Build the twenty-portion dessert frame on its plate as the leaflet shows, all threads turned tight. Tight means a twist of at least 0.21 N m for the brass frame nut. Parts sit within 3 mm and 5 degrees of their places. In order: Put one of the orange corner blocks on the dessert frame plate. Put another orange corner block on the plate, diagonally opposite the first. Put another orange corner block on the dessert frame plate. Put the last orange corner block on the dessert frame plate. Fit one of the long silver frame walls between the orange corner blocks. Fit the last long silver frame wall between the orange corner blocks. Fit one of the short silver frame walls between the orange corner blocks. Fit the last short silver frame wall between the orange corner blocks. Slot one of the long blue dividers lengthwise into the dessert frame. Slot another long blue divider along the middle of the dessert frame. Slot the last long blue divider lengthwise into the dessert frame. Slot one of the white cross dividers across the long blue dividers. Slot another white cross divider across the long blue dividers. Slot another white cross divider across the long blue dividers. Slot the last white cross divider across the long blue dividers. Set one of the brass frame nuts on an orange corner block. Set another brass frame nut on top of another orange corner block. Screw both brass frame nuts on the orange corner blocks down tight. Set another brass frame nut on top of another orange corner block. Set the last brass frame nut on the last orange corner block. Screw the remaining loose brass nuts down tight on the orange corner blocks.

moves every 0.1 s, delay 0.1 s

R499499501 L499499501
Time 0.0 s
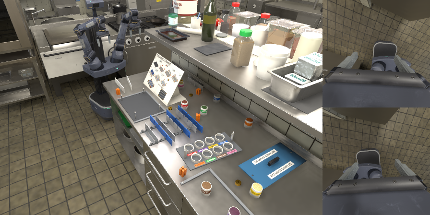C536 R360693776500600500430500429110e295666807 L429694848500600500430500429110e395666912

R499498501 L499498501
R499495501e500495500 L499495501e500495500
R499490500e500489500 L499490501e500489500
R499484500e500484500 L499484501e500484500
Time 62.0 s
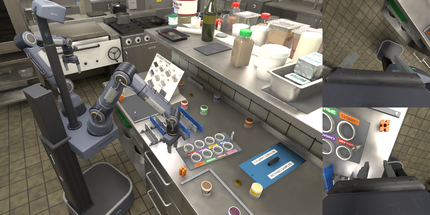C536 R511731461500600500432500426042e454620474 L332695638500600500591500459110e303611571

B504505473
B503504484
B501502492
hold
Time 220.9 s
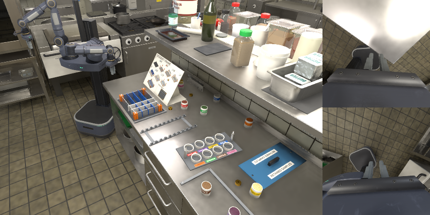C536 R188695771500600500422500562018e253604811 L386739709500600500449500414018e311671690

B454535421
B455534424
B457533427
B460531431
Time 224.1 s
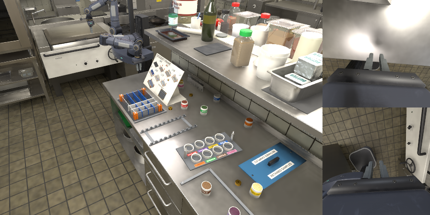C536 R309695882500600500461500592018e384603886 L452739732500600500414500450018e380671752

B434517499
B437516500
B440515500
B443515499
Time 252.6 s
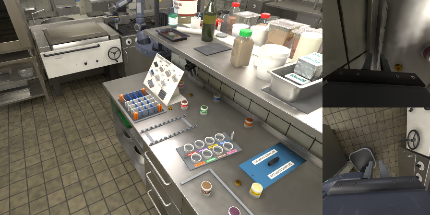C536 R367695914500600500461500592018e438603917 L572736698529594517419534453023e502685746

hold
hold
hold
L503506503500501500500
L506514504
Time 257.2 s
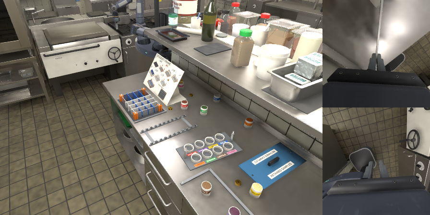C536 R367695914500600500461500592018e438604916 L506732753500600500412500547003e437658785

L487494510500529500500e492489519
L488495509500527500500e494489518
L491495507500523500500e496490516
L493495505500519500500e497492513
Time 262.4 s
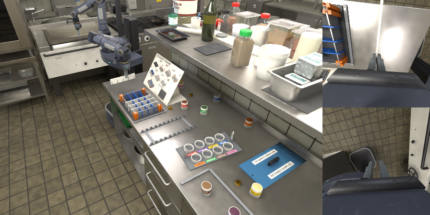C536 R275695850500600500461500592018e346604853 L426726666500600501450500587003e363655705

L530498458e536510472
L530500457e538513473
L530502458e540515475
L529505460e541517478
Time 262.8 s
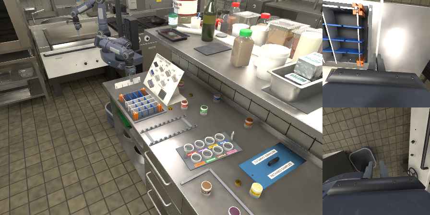C536 R275695850500600500461500592018e346603853 L439726647500600501450499587003e380660693

L528507462e542518481
L524507467e538518485
L520506474
L514505482
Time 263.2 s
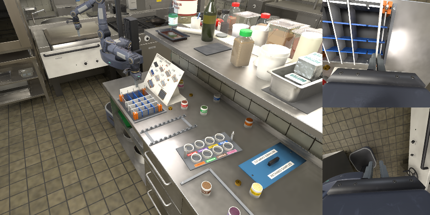C536 R275695850500600500461500592018e346603853 L450729631500600501450499587003e397668686

L509503488
L504501495
hold
hold
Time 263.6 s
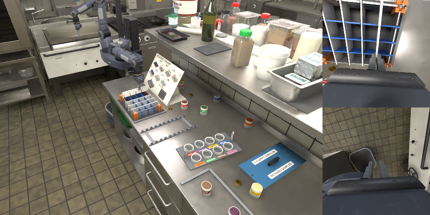C536 R275695850500600500461500592018e346603853 L454731626500600500450500587003e402670685

hold
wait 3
L499498502
hold
hold
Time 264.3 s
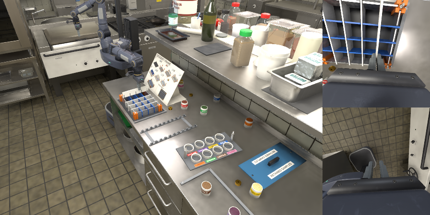C536 R275695850500600500461500592018e346603853 L454731626500600500450500587003e402669685

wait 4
L498501500
L496505500
L497509500
L500511501
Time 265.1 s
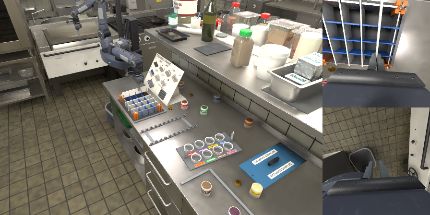C536 R275695850500600500461500592018e346603853 L453733626500600500450500587003e401670685

L501511501
L501511501
L500510501
L500508501
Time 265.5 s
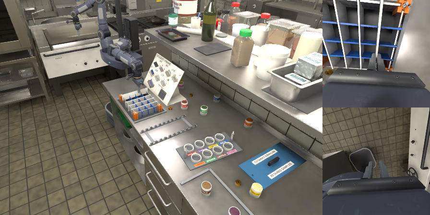C536 R275695850500600500461500592018e346603853 L453738626500600500450500587003e401673684

L500508502e498507499
L500509502e497510499
L500509501e498507500
L501508501
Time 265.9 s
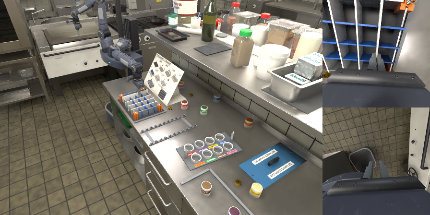C536 R275695850500600500461500592018e346603853 L453743626500600500450500587003e401676684

L500506501
L500505501
L500502501
hold
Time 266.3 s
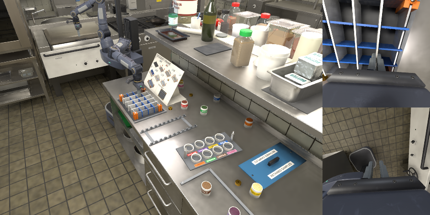C536 R275695850500600500461500592018e346603853 L453746626500600500450500587003e401677684

hold
L500499501500500500515
hold
hold
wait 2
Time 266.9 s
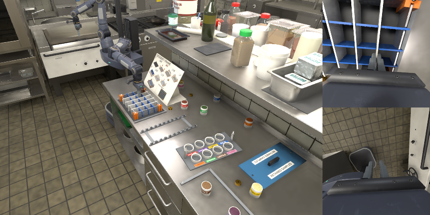C536 R275695850500600500461500592018e346603853 L453746626500600500450500587007e401677684

hold
L500494502
L500486502
L499476503500499500528
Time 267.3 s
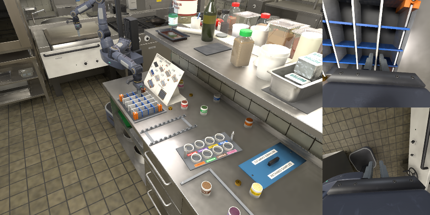C536 R275695850500600500461500592018e346603853 L453744626500600500450500587018e401676684

L497467507500497500500
L491469517500491500500e480481507
L483481530499483500500e464483510
L477492539500477500500e456485514
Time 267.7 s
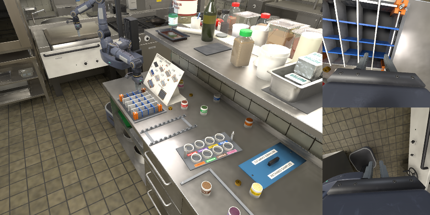C536 R275695850500600500461500592018e346603853 L450733631500600500442500581046e392667687

L475497544500475500500e455487517
R501500502 L476501546500475500500e458492518
L478503548501474500500e461495519
L480504548501475500500e466496519
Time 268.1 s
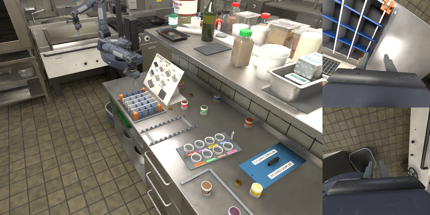C536 R275695850500600500461500592018e346603853 L439732650500600499416501554046e373663695

L481506549501475500500e467497520
L484508548501475500500e471500519
L486510548501476500500e474502518
L487510546500478500500e478503517
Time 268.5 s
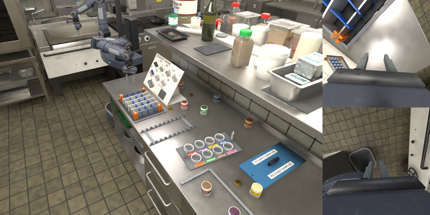C536 R275695850500600500461500592018e346604853 L431735670501600500402501519046e360662704

L489509541500480501500e481504514
L491508535501483501500
L493507528501487500500
L495505522500490500500
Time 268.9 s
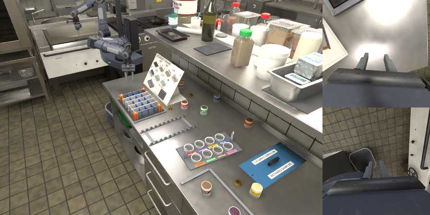C536 R275695850500600500461500592018e346603853 L427739687500600500400500491046e353663710

L497503515500493500500
L499502509501496500500
hold
hold
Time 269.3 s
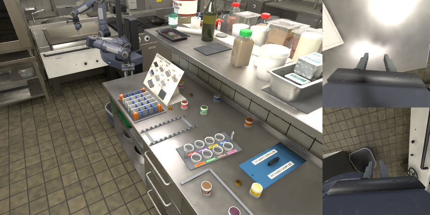C536 R275695850500600500461500592018e346603853 L425740693500600500402500482046e352663711

hold
hold
hold
L501500500
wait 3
B498500500
B491499500
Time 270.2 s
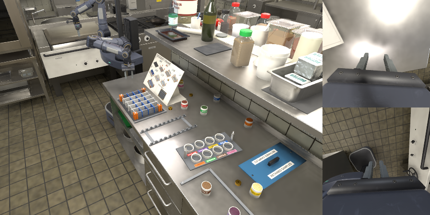C536 R275695850500600500461500592018e346603853 L425740692500600500402500482046e352663711

B481499500
B471499500
B462498500
B454497500
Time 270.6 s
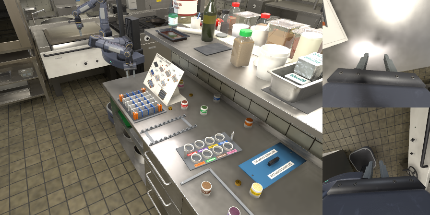C536 R282695857500600500461500592018e355603861 L432740699500600500402500482046e361663719

B449497500
B442497500
B438496500
B435496500
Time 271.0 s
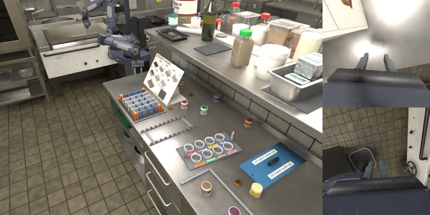C536 R299695873500600500461500592018e373603878 L450740715500600500402500482046e379663736

B432496500
B433496500
B435496500
B438497500
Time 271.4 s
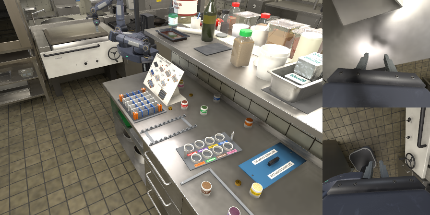C536 R321695894500600500461500592018e394603899 L472740736500600500402500482046e400663757

B442497500
B446497500
B454497500
B462498500
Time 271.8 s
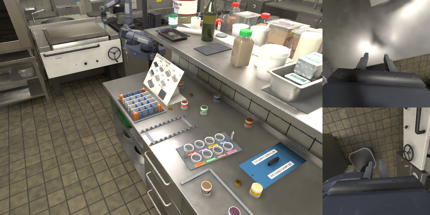C536 R339695911500600500461500592018e411603915 L490740753500600500402500482046e417663773

B470498500
B480499500
B490500500
hold
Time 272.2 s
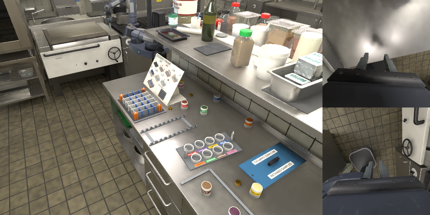C536 R347695919499600499461500592018e418603921 L498740761500600500402500482046e424663779

hold
hold
hold
L502499500
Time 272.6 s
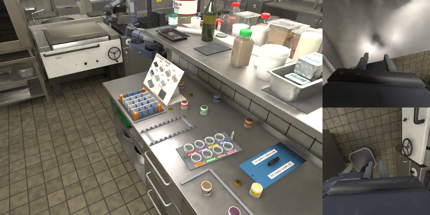C536 R347695918500600500461500592018e418603921 L498740761500600500402500482046e424663779

L507500495
L513500489
L522501480e520504480
L529501473e527506475
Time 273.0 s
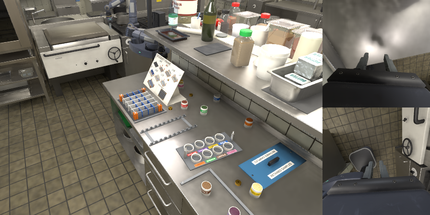C536 R347695918500600500461500592018e418603921 L501741757500600500402500482046e429664774

L534501469e533507473
L535501467e536508474
L535501466e535509477
L534501465499501500500e535509480
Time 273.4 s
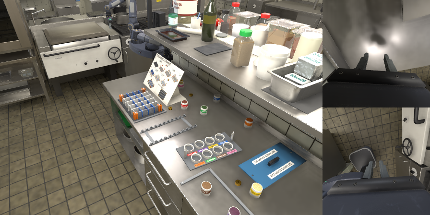C536 R347695918500600500461500592018e418603921 L516741743500600501402500482046e444667762

L533501464e535510482
L531501463e536510484
L530500461e537511486
L528500461e537510489
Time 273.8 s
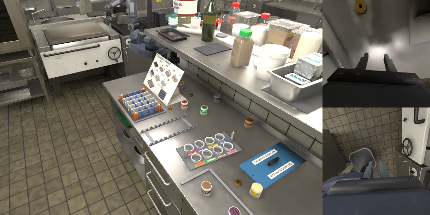C536 R347695918500600500461500592018e418603921 L530742726500600501401500483046e461672755

L526500461e537512491
L523500463
L520500468
L516499474
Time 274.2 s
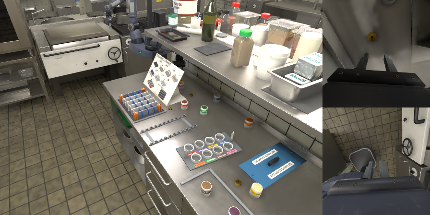C536 R347695918500600500461500592018e418603921 L541743709500600501401500483046e478677752

L511499482
L507499488
L503499495
L501499499
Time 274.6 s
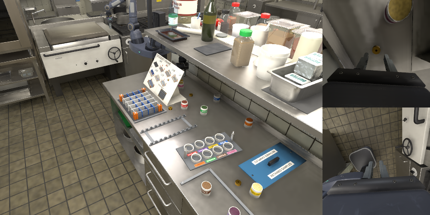C536 R347695918500600500461500592018e418603921 L545743702500600501402500483046e485678751

hold
hold
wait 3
L499498502
hold
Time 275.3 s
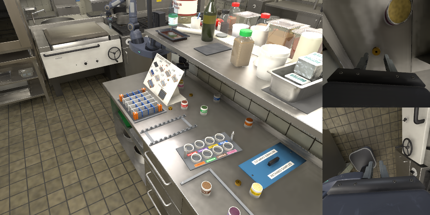C536 R347695918500600500461500592018e418603921 L545743702500600500402500483046e485678751

hold
hold
L500506502
L500514502e499510499
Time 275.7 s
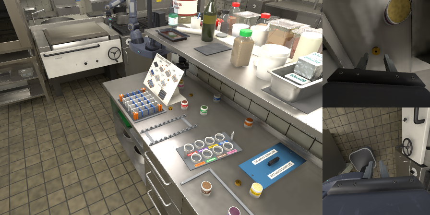C536 R347695918500600500461500592018e418603921 L545744702500600500401500483046e485679751

L500519502e499513499
L500520502e500512499
L500517502e499510500
L500512501e500507500
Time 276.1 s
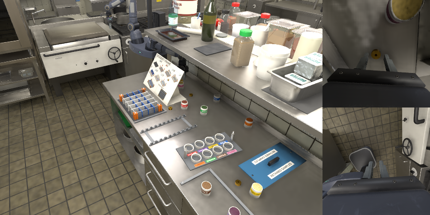C536 R347695918500600500461500592018e418604921 L545753702500600500401500483046e485684751

L500506501e500505500
hold
hold
L500498502500500500475
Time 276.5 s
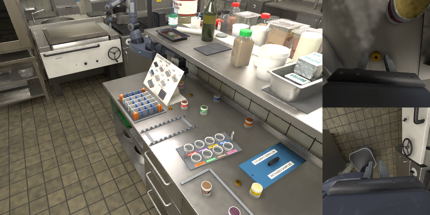C536 R347695918500600500461500592018e418603921 L545754702500600500402500483046e485685751

hold
L500499501
hold
hold
hold
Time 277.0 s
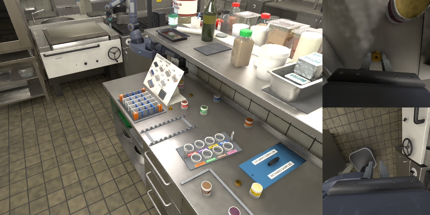C536 R347695918500600500461500592018e418604921 L545754702500600500402500483029e485685751

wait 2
L499489503
L497480506
L489477519
L482481533e463482503
